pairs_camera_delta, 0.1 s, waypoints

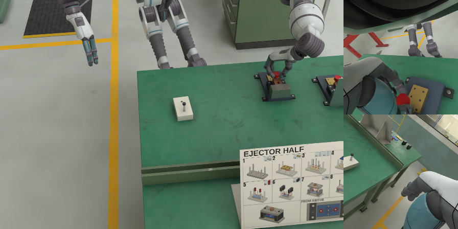R -353 -270 1745, 2 69 72, 39 66 -64, 119, tips 21 -14 152, 30 130 154, 6 130 155. L 487 -187 1886, 1 70 72, 83 39 -39, 16, tips 29 -42 152, 35 -83 155, 8 -72 152. Base. Camera 1326, -2 -69 -72

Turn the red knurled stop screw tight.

R: position x=+0 y=-2 z=+0 rotation rx=-0.1 ry=+0.1 rz=+0.0 | L: position x=+0 y=-3 z=+2 rotation rx=+0.9 ry=+13.7 rz=+13.1 grip=-16 thumb thumb_x=-7 thumb_y=-26 thumb_z=-10 index index_x=-3 index_y=+20 index_z=-6 middle middle_x=+0 middle_y=+5 middle_z=-3 | base forward=+0 left=+0 turn_left=+0.0
